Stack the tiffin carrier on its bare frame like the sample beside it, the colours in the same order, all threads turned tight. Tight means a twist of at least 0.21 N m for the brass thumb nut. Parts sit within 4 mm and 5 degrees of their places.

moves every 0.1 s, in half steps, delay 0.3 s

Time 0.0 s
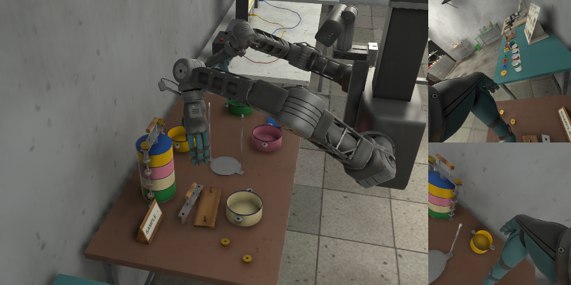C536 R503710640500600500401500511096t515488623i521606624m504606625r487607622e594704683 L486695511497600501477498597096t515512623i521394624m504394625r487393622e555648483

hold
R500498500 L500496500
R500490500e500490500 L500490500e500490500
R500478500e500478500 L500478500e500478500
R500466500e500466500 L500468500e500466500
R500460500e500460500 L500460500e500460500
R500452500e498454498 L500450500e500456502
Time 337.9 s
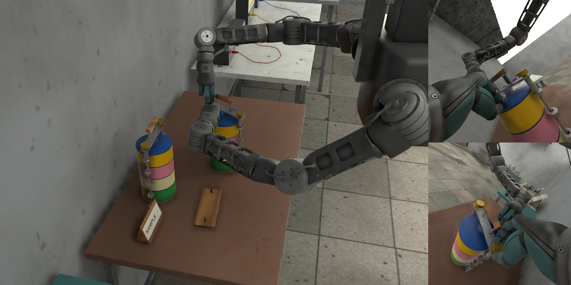C536 R497715620500600501492501400018t513531624i524564625m506564625r490540561e583667665 L503725594511573567486568428000t513454620i524451625m506446627r490459563e559702488

R502502500500546502500t512529488m499483492r500501498
R502502502500532500500t515529488i497487495m499482492r500501498
R500502502500518500500
R502502498500492500500t518529488r500501499
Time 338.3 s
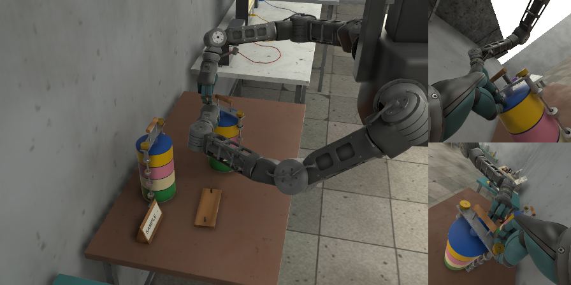C536 R498715620500600501458501409017t507532623i524562625m507565625r490541558e591666670 L503725594511573567487568428000t513453620i524451625m506446627r490459563e559702488

hold
Rt519530487
R504502499
hold
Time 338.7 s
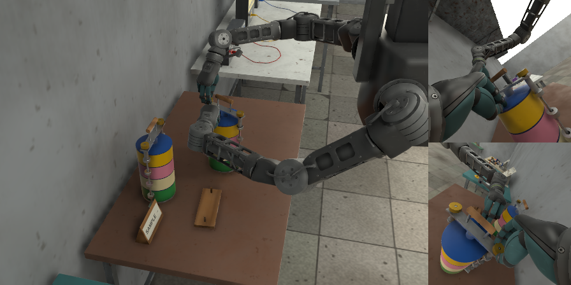C536 R498715620500600501455501411017t507531623i524562625m507565625r490542556e591667670 L503725594511573567486568428000t513454620i524451625m506446627r490459563e559702488

Rt510516496i499493498m499491497
Rt499500500i500499500m500499500
Rt500498500i500502500m500502500
Rt501496500i500504500m500504500
Ri500504500m500504500
Rm500503500
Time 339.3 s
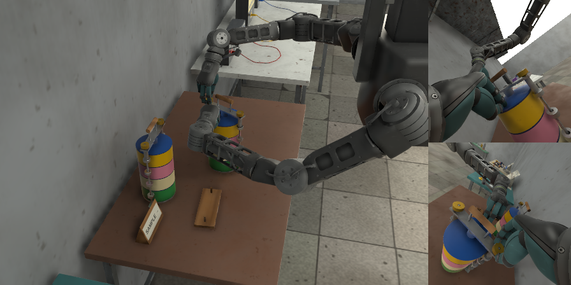C536 R498715620500600501455501411020t507530624i524563625m507566626r490543556e591667670 L503725594511573567486568428000t513453620i524451625m506446627r490459563e559702488

Rt502498500m500500499r500499503
Rt504498500r500499505
Rt505499501i499501500m499499500r500499506
Rt504500500r500499506
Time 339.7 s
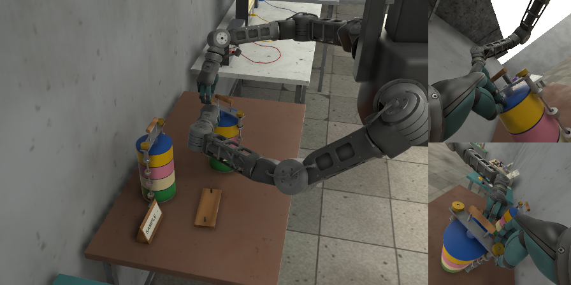C536 R498715620500600501455501411027t508527624i524567625m507570626r490543556e591667670 L503725594511573567486568428000t513454620i524451625m506446627r490459563e559702488

Rt503500500i500501500r500499505
Rt502500500
hold
Rr500500501
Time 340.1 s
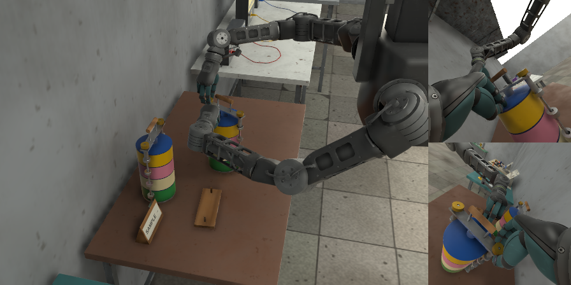C536 R498715620500600501455501411028t513525624i523568625m506569625r490541563e591667670 L503725594511573567486568428000t513454620i524451625m506446627r490459563e559702488

hold
R504496499t500499500i500502500m500501500 L509526495t502505503i499503499m500508497
R504486499 L509516495t502510504i501493502m500501498r500500502
R504466499 L509496497t502516504i500488500m500492498r500501503
R502442498 L508468499t502518504m500489498
R502418498501500504500 L504438503t502519504i500488500m500491499
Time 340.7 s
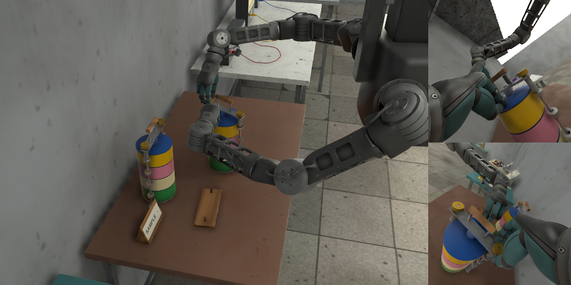C536 R498715620500600501455501411030t515525624i524569625m506569625r490540566e591666670 L503725594511574567487568428000t513453620i524451625m507446627r490459563e559702488

R506404499501500508500 L500418502t500510502i500493500r500500501
R512412500502500511500 L502420498495498505500t500502501
R514434498502500514500e522474516 L509436493487496514500t500499500e478474464
R517452497502500514500 L516456493483496517500
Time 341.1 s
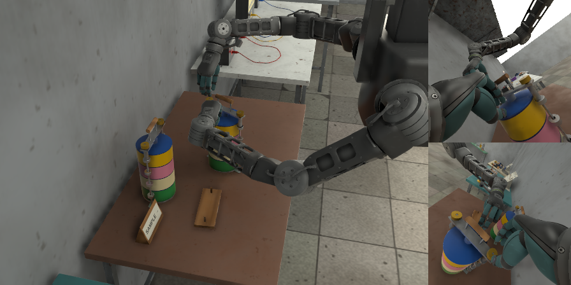C536 R498704619499600501455501411031t515524624i524570625m506570625r490540566e591663671 L504719594511575565487566426017t515470624i524439626m507437625r490460565e558701486

R517460497501498516500 L514472492483496517500
R519454497501498520500 L516480493482494519500
R527438499501500527500 L520478489477492526500
R531428497503500529500 L524474488472490532500
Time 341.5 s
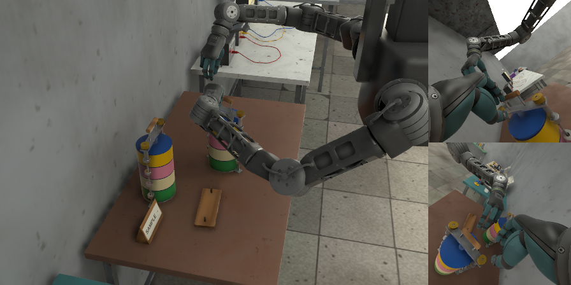C536 R501687619488599503455497411031t515524624i524570625m506570625r490540566e596658675 L505704593502581558483558420021t515472625i524436626m507436625r490460566e553695478

R529428497503500529500 L525472486470490535500
R523442496504500525500 L520478487473492530500
R517460497501500518500 L514486492482494519500
R509480497500500510500 L509492495490496510500
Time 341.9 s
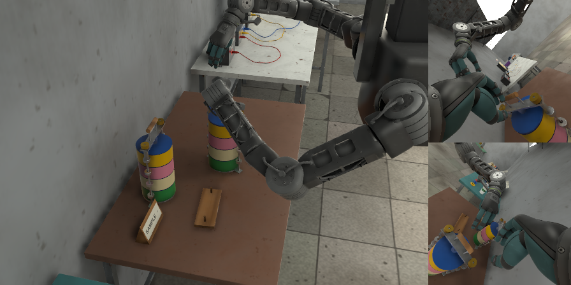C536 R505675619471596504456491411031t515524624i524570625m506570625r490540566e604654678 L508700590485588545479542412021t515472625i524436626m507436625r490460566e550690472

R502492500
hold
hold
hold
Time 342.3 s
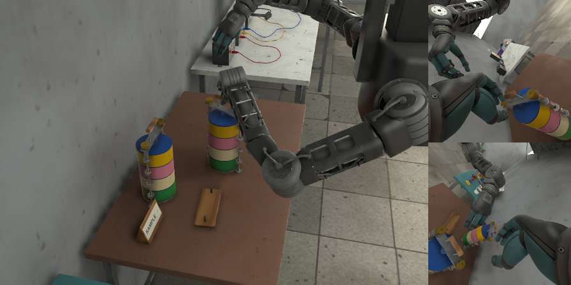C536 R508666618458590506458486410031t515524624i524570625m506570625r490540566e610652680 L511697588468589531478525406021t515472625i524436626m507436625r490460566e547684469

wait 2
R498500502
hold
R498500500
hold
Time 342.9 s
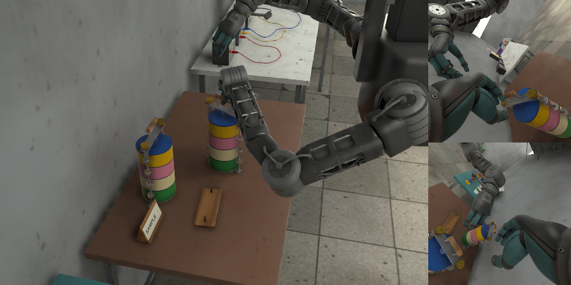C536 R508666618458590506458486410031t515524624i524570625m506570625r490540566e610652680 L511697588468589531478525406021t515472625i524436626m507436625r490460566e547684469

hold
L501498492t500505500i500494500m500494500
L501492482t500510500i500489500m500489500
L502486464
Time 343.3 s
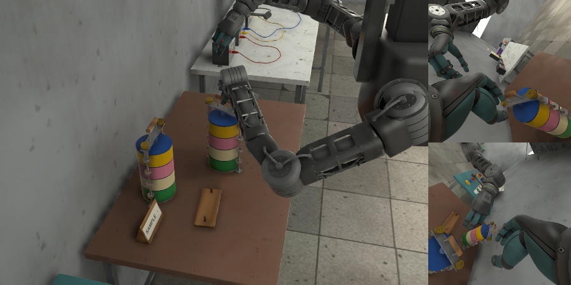C536 R508666618458590506458486410031t515524624i524570625m506570625r490540566e610652680 L511697588468589531478525406021t515472625i524436626m507436625r490460566e547684469

L503480448
L502474429
L502470419
L503470423
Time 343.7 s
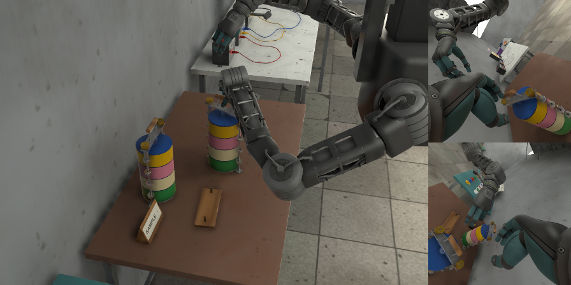C536 R508666618458590506458486410031t515524624i524570625m506570625r490540566e610652680 L511695582468589531478525406040t515480625i524426626m507425625r490460566e547684466

L505476438
L503484458
L501492474
L500496488
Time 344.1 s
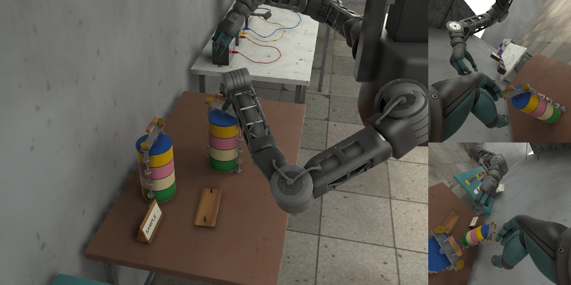C536 R508666618458590506458486410031t515524624i524570625m506570625r490540566e610652680 L512688565468589531478525406042t515481625i524425626m507425625r490460566e550682450

hold
hold
hold
hold
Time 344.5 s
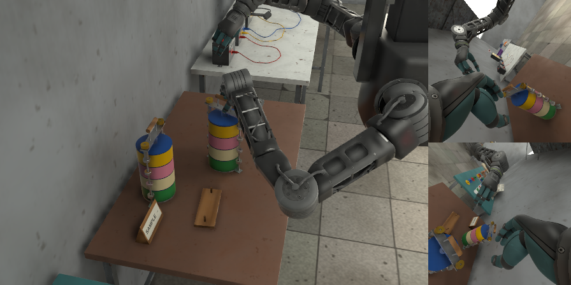C536 R508666618458590506458486410031t515524624i524570625m506570625r490540566e610652680 L512687561468589531478525406042t515481625i524425626m507425625r490460566e551682447

hold
hold
hold
hold
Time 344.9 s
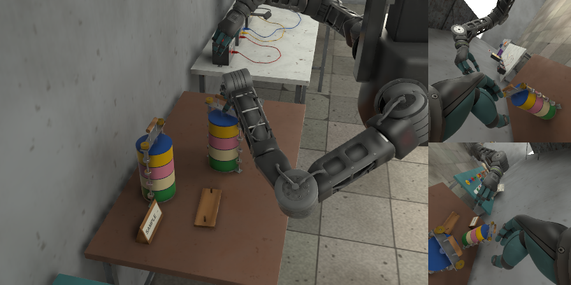C536 R508666618458590506458486410031t515524624i524570625m506570625r490540566e610652680 L512687562468590531478525406042t515481625i524425626m507425625r490460566e551682448

hold
hold
hold
hold
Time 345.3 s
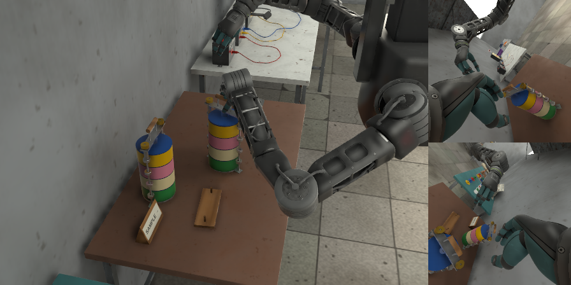C536 R508666618458590506458486410031t515524624i524570625m506570625r490540566e610652680 L512687562468590531478525406042t515481625i524425626m507425625r490460566e551682448

done
